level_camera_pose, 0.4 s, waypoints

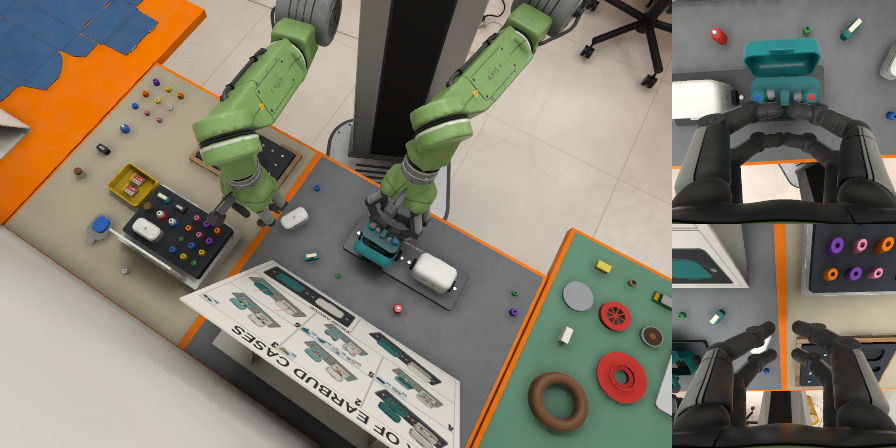R -145 764 315, 0 100 0, -85 0 52, 17, tips 19 -17 146, 18 17 146, -18 16 146, -18 -17 147. L 105 790 292, -20 94 -28, -81 1 59, 4, tips 19 10 131, 18 -10 131, -18 -6 130, -18 6 130. Base. Camera 853, 0 94 35, 100 0 0
R464691329500600500415500552017t500500500i500500500m500500500r500500500 L526698323480594472419501559004t500500500i500500500m500500500r500500500 B500500500

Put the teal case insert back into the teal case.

R464691329500600500415500552018 L526702322480594471419501559000t500496498i503506497m500504498r500497498
